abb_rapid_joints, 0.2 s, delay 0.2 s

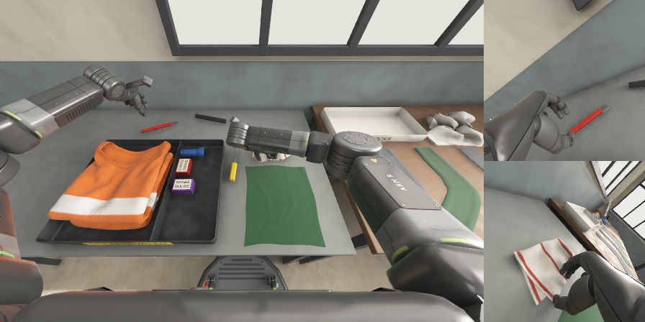R joints 76 10 -93 77 44 -113 134, 523 -100 22, 4 -11 -99, 37 -92 12, 39, tips 15 20 125, 24 74 126, 7 74 125, -10 40 66, -21 39 59. L joints 90 51 -91 72 55 -54 52, 667 411 152, 14 4 -99, -93 -33 -14, 34, tips 15 -22 124, 24 -71 125, 6 -71 125, -10 -41 66, -22 -39 59. Torso joints 278. Base. Head 0 50. Camera 95 2 560, 60 0 -80, 0 -100 0
T_ROB_R: MoveAbsJ [75.7,9.9,-93.0,77.4,43.9,-112.6,133.6], vmax, fine, tool0;
T_ROB_R: g_MoveTo 39.3;
T_ROB_R: Set_thumb [15.5,19.7,124.7];
T_ROB_R: Set_index [23.8,74.3,125.8];
T_ROB_R: Set_middle [6.6,73.7,125.5];
T_ROB_R: Set_ring [-9.9,40.4,66.0];
T_ROB_R: Set_little [-21.4,38.6,59.4];
T_ROB_L: MoveAbsJ [90.5,51.3,-90.5,71.5,55.4,-54.4,51.9], vmax, fine, tool0;
T_ROB_L: g_MoveTo 34.2;
T_ROB_L: Set_thumb [15.2,-22.2,124.1];
T_ROB_L: Set_index [23.7,-71.4,125.2];
T_ROB_L: Set_middle [5.9,-71.4,124.9];
T_ROB_L: Set_ring [-9.8,-40.5,65.9];
T_ROB_L: Set_little [-21.7,-39.5,59.3];
Set_torso [278.0];
Set_base [0.0,0.0,0.0];
Set_head [0.1,50.1];

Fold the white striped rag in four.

T_ROB_R: MoveAbsJ [75.2,10.0,-93.1,77.1,43.6,-112.2,133.6], vmax, fine, tool0;
T_ROB_R: Set_middle [6.6,73.6,125.5];
T_ROB_R: Set_ring [-9.9,40.0,66.6];
T_ROB_R: Set_little [-21.2,38.6,59.4];
T_ROB_L: MoveAbsJ [90.5,51.3,-90.5,71.5,55.5,-54.3,51.8], vmax, fine, tool0;
T_ROB_L: g_MoveTo 34.3;
T_ROB_L: Set_thumb [15.2,-21.7,124.4];
T_ROB_L: Set_index [23.6,-72.1,125.2];
T_ROB_L: Set_middle [5.9,-72.0,125.0];
T_ROB_L: Set_ring [-9.9,-40.4,66.1];
T_ROB_L: Set_little [-21.5,-39.5,59.4];
Set_base [-0.1,0.2,0.0];
